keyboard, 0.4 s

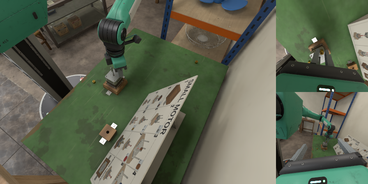R -469 287 142, 65 7 75, 70 -42 -57, 110. L -83 517 400, 0 100 -1, 32 -1 -95, 20. Base. Camera 617, 0 87 50, 100 0 0

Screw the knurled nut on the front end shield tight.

L> w1 e35 x20
